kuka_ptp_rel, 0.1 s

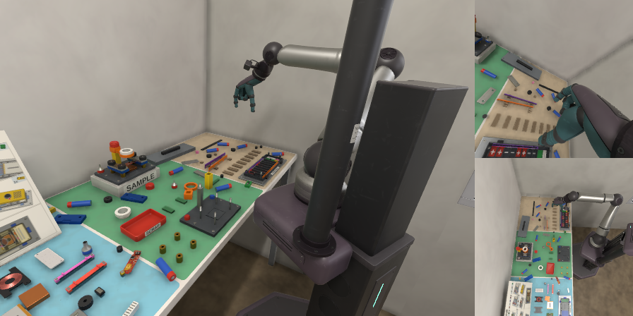R joints 77 47 103 100 -58 57 19, 531 -41 277, 0 -3 -100, 97 24 0, 54, tips 15 -2 125, 15 91 126, 6 43 74, -10 40 66, -21 39 59. Torso joints 618. Base. Camera -301 518 487, 77 -50 -41, -52 -85 6

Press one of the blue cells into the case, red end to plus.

PTP_REL {A1 -4.36, A2 2.26, A3 -1.40, A4 -4.33, A5 -0.32, A6 1.28, A7 -5.58}
GRIP(53.4)
SET_thumb({thumb_x 0.0, thumb_y 1.5, thumb_z 0.1})
